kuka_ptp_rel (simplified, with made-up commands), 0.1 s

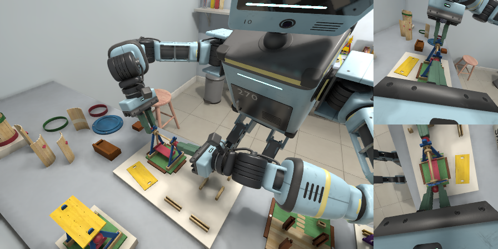R joints 124 46 -82 97 -72 84 -46, 532 -180 928, -5 37 -93, 99 13 0, 15. L joints 106 37 -83 106 -61 20 -45, 517 -48 925, 13 -96 -24, -99 -13 0, 0. Torso joints 327. Base. Camera 784 217 1326, -57 -52 -64, -69 72 2

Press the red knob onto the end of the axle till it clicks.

R: PTP_REL {A1 0.08, A2 -0.08, A3 0.03, A4 0.09, A5 0.03, A6 0.02, A7 0.19}
R: GRIP(7.9)
L: GRIP(0.4)
